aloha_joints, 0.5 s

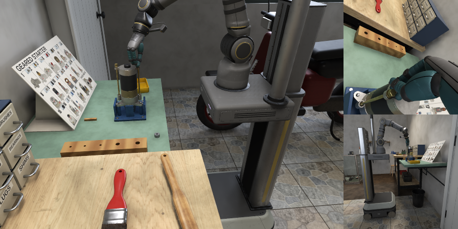R joints -9 7 -25 113 46 54 -93, 454 2 1044, 0 -2 -100, 62 79 -1, 0, tips 27 47 98, 19 44 106, 5 36 101. Torso joints 578. Base. Camera 407 919 1379, -8 -84 -53, -100 10 0
[-0.158, 0.115, -0.431, 1.979, 0.801, 0.942, -1.626, 0.00, 0.027, 0.047, 0.098, 0.019, 0.044, 0.106, 0.005, 0.036, 0.101, 0.578, 0.000, 0.000, 0.000]

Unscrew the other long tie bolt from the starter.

[-0.088, 0.274, -0.412, 1.796, 0.810, 1.245, -1.938, 0.00, 0.015, 0.045, 0.100, 0.018, 0.036, 0.103, 0.005, 0.039, 0.102, 0.578, 0.000, 0.000, -0.001]
